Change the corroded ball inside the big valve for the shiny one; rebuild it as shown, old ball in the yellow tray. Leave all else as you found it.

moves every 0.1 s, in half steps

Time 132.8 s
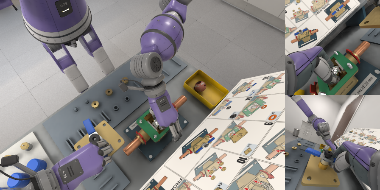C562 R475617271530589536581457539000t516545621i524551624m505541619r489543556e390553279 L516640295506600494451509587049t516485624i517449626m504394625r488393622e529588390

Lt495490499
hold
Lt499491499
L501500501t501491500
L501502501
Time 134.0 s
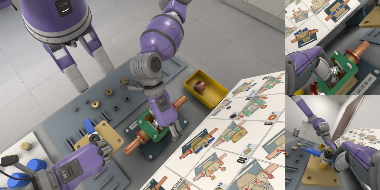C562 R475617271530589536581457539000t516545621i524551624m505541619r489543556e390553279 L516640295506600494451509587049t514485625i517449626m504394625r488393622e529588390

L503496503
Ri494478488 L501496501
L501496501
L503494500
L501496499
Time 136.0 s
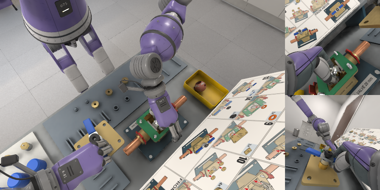C562 R475617271530589536581457539000t516545621i523552624m505541619r489543556e390553279 L516641294506600494451509587049t513485625i517449626m504394625r488393622e528589390

L499500501
hold
hold
L500502500
L499502501
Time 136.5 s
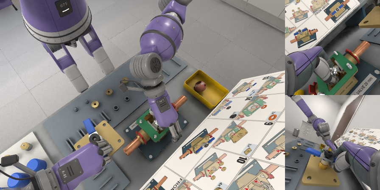C562 R475617271530589536581457539000t516545621i523552624m505541619r489543556e390553279 L516641294506600494451509587049t513485625i517449626m504394625r488393622e528589390

L497500503
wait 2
L500500500
hold
L500502500
L500504500
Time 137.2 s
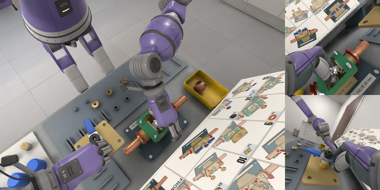C562 R475617271530589536581457539000t516545621i523552624m505541619r489543556e390553279 L515641295506600494451509587049t513485625i517449626m504394625r488393622e528589390

hold
hold
L500504500501500501500
L501502501503502503500
L501502501503502503500
L500502500501502501500
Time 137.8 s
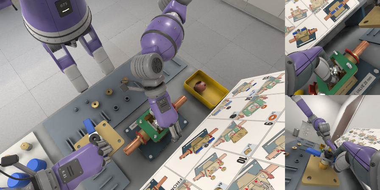C562 R475617271530589536581457539000t516545621i523552624m505541619r489543556e390553279 L515641295505600495452506587049t514485625i517449625m504394625r488393622e528588389

L499500501501502501500
L499498501
hold
L499496501
L500494503
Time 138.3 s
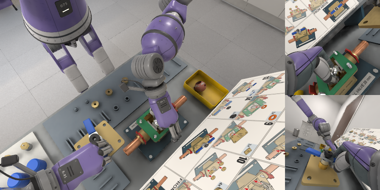C562 R475617271530589536581457539000t516545621i523552624m505541619r489543556e390553279 L515641295504600496452505588049t514485625i517449626m504394625r488393622e528588389

L503496503
L501500501
L501504501
hold
L500502500
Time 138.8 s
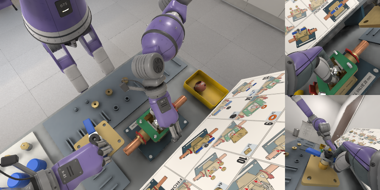C562 R475617271530589536581457539000t516545621i523552624m505541619r489543556e390552279 L515641295504600496452505588049t514485625i517449625m504394625r488393622e528588390

hold
L501500501
L503498500
hold
L500496497
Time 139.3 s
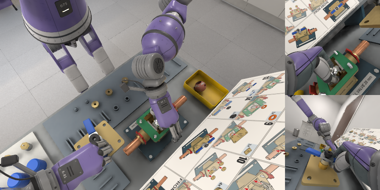C562 R475617271530589536581457539000t516545621i523552624m505541619r489543556e390553279 L516641295504600496452505588049t515485625i517449625m504394625r488393622e528588389

L498496496
L499498499
L499500501
L499502501
L499504501
hold
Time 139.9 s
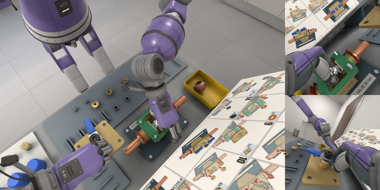C562 R475617271530589536581457539000t516545621i523552624m505541619r489543556e390552279 L516641294504600496452506588049t513485625i517449625m504394625r488393622e528588389

L499502501
L496500502
L496498502
L499498501
L499496501
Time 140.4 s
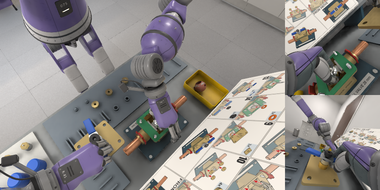C562 R475617271530589536581457539000t516545621i523552624m505541619r489543556e390553279 L515641294504600496452505588049t513485625i517449625m504394625r488393622e528588389

L499496504
L499498504
L500502503
L500502500
L500504500
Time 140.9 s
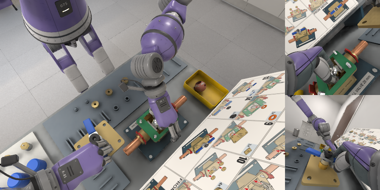C562 R475617271530589536581457539000t516545621i523552624m505541619r489543556e390552279 L515641295504600496452506588049t513485625i517449625m504394625r488393622e528589389

hold
L499502499
L499500501
L502500504
L502498504
L503496503
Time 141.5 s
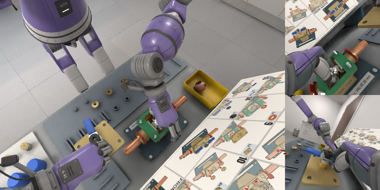C562 R475617271530589536581457539000t516545621i523552624m505541619r489543556e390553279 L515641295504600496452505588049t514485625i517449625m504394625r488393622e528589390

L504496501
L504498501
L501502501
L501504501
L501504501
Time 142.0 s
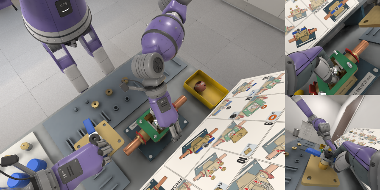C562 R475617271530589536581457539000t516545621i523552624m505541619r489543556e390552279 L515641295504600496452505588049t515485625i517449625m504394625r488393622e528589390

L500504503
L499506501
Ri494479489 L499504501
hold
hold
Rt500527486i494481490
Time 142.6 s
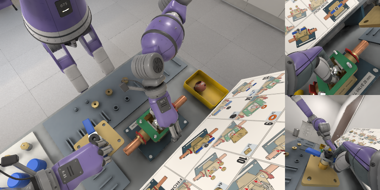C562 R475617271530589536581457539000t516545621i525551624m505541619r489543556e390553279 L515641295504600496452505588049t515485625i517449625m504394625r488393622e528589390

hold
L499502501
Ri494479489 L500500503
L503498503
L503498500
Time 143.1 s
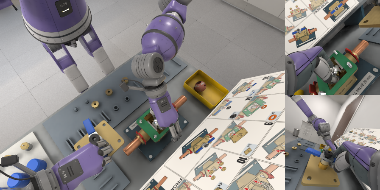C562 R475617271530589536581457539000t516545621i524552624m505541619r489543556e390553279 L515641295504600496452505588049t515485625i517449625m504394625r488393622e528589390

L500500500
L500502500
hold
L500504500
L501502501
L503500500
hold
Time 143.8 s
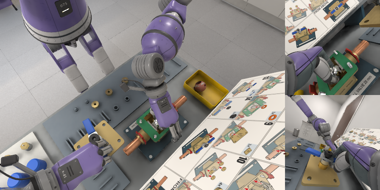C562 R475617271530589536581457539000t516545621i524552624m505541619r489543556e390553279 L516641295504600496452505588049t515485625i517449625m504394625r488393622e528589390

L500500500
L499502501
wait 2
L501502501
L501500499
L503500497
L501498499
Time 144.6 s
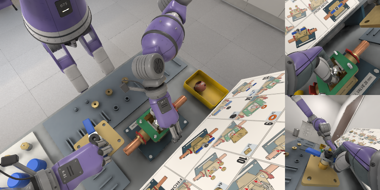C562 R475617271530589536581457539000t516545621i524552624m505541619r489543556e390553279 L516641294504600496452505588049t514485625i517449625m504394625r488393622e528589389

L500496497
hold
L499496499
L496496499
hold
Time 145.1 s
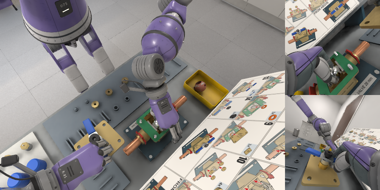C562 R475617271530589536581457539000t516545621i524552624m505541619r489543556e390553279 L516641294504600496452505588049t514485625i517449625m504394625r488393622e528589389

L497500500
L499502501
L499504501
L501504501
L500504503
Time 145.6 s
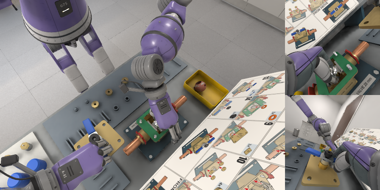C562 R475617271530589536581457539000t516545621i524552624m505541619r489543556e390553279 L515641294504600496452506588049t513485625i518450625m504394625r488393622e528589389

hold
L496500504
hold
L497500503
Rt501526486 L499498504
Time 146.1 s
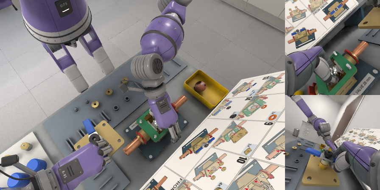C562 R475617271530589536581457539000t516545621i524552624m505541619r489543556e390553279 L515641294504600496452505588049t513485625i517449625m504394625r488393622e528589389

L497496503
hold
L499494501
hold
L501498501
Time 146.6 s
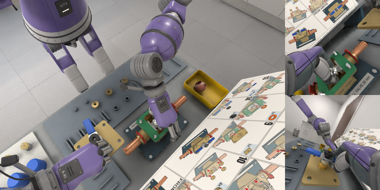C562 R475617271530589536581457539000t516545621i524552624m505541619r489543556e390553279 L515640295504600496452506588049t513485625i517449625m504394625r488393622e528589389

L500502500
L499504501
L499504501
L499504501
hold
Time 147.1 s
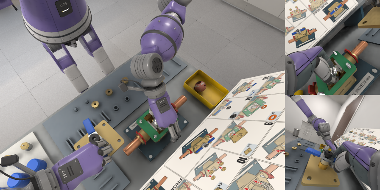C562 R475617271530589536581457539000t516545621i524552624m505541619r489543556e390553279 L515641295504600496452506588049t513485625i518450625m504394625r488393622e528589389

hold
L499500504
hold
hold
L500496503
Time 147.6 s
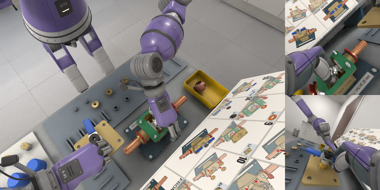C562 R475617271530589536581457539000t516545621i524552624m505541619r489543556e390553279 L515641295504600496452505588049t513485625i517449625m504394625r488393622e528589390

L503496503
hold
L504496501
hold
L503498503
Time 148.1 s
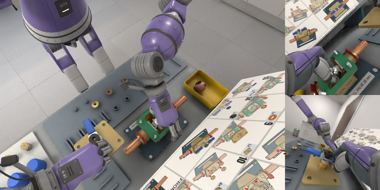C562 R475617271530589536581457539000t516545621i524552624m505541619r489543556e390553279 L515640295504600496452505588049t514485625i517449625m504394625r488393622e528589390

L501502501
L501504501
L500504503
L500504503
L499504501
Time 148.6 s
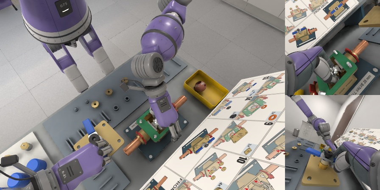C562 R475617271530589536581457539000t516545621i524552624m505541619r489543556e390553279 L515641295504600496452505588049t515485625i517449625m504394625r488393622e528589390

L499504501
L500506503
hold
L499504501
hold
L499502501503500500500
L499502501504498501500
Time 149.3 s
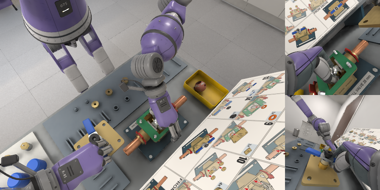C562 R475617271530589536581457539000t516545621i524552624m505541619r489543556e390553279 L515641295504600497452505588049t514485625i517449625m504394625r488393622e528589389

L499502501504500501500
L501502501501500501500
hold
hold
hold
L500496500
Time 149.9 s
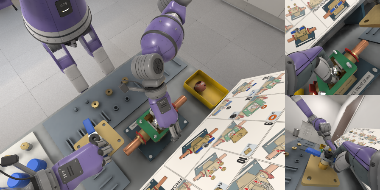C562 R475617271530589536581457539000t516545621i524552624m505541619r489543556e390553279 L515641295503600499451503587049t514485625i517450625m504394625r488393622e528589389

L500494500
L500492500494500497500
L499490499488500495500
L499492499
hold
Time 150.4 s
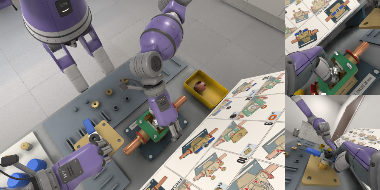C562 R475617271530589536581457539000t516545621i524552624m505541619r489543556e390553279 L515640295506600494451508587049t514485625i517449625m504394625r488393622e528590390

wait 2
L499500501
hold
Rt502526487i493478488 L499502501
L499504501
L499504501
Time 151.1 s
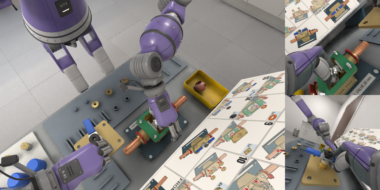C562 R475617271530589536581457539000t516545621i524552624m505541619r489543556e390553279 L515641295505600494451508587049t514485625i517449625m504394625r488393622e528590390

L500502500
L500502500
L499504501
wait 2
L501502501
L500500500
L499500501
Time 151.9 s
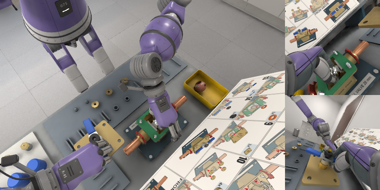C562 R475617271530589536581457539000t516545621i524552624m505541619r489543556e390553279 L515641295505600494451508587049t513485625i517449625m504394625r488393622e528590390

L499498501
L501496501
L503496503
L503496500
L501496499
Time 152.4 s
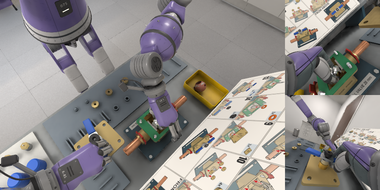C562 R475617271530589536581457539000t516545621i524552624m505541619r489543556e390553279 L515641295505600494451508587049t514485625i517449625m504394625r488393622e528590390

L500496497
L500500500
L500502500
L500504500
hold
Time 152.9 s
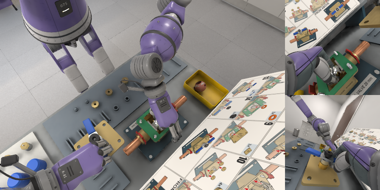C562 R475617271530589536581457539000t516545621i524552624m505541619r489543556e390553279 L516641294506600494451508587049t513485625i517449625m504394625r488393622e527590390

L499504501
L499504504
L497500503
L497498500
hold
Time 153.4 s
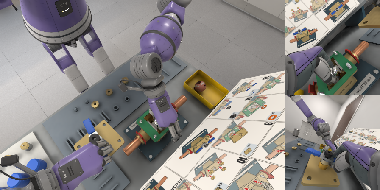C562 R475617271530589536581457539000t516545621i524552624m505541619r489543556e390553279 L515641294505600494451508587049t513485625i517449625m504394625r488393622e527590390

L496498499
L497496500
L499498501
L500500503
L499502501
L500504500
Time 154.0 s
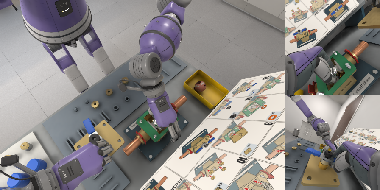C562 R475617271530589536581457539000t516545621i524552624m505541619r489543556e390553279 L515641294505600494451508587049t513485625i517450625m504394625r488393622e527590390

hold
L500502503
L499500504
L499498504
L500498503
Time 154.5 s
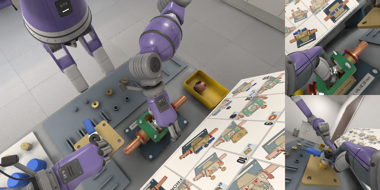C562 R475617271530589536581457539000t516545621i524552624m505541619r489543556e390553279 L515641295505600494451508587049t513485625i517449625m504394625r488393622e527591390

L502496504
hold
L501498501
L500500500
L500502500
L500504500
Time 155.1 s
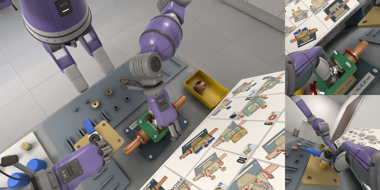C562 R475617271530589536581457539000t516545621i524552624m505541619r489543556e390553279 L515641295505600494451508587049t514485625i518449625m504394625r488393622e527591391

hold
hold
L500502503
L501500501
hold
hold
L500502500
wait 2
L503500503
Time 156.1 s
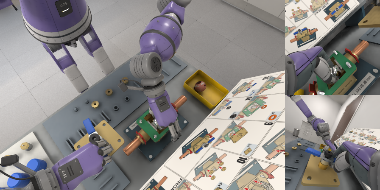C562 R475617271530589536581457539000t516545621i524552624m505541619r489543556e390553279 L515641295505600494451508587049t514485625i518450625m504394625r488393622e527591390

L504500501
L503498500
L504496498
hold
L503496497
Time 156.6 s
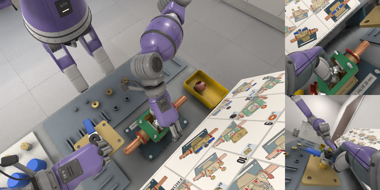C562 R475617271530589536581457539000t516545621i524552624m505541619r489543556e390553279 L516641295506600494451508587049t515485625i517449625m504394625r488393622e528590390

L499494499
L499496501
L499500501
L499502501
L499504501
